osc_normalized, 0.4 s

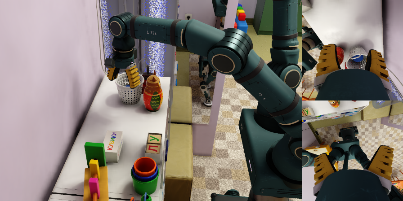R 369 -137 417, 0 0 -100, 0 -100 0, 87. L 644 6 144, 3 4 -100, 88 -47 1, 66. Camera 465 868 679, 8 -81 -58, -99 -10 1

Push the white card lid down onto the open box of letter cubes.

[0.000, 0.001, 0.000, 0.000, 0.000, 0.000, -1.00, 0.017, 0.579, -0.064, -0.040, 0.007, 0.333, -0.49]
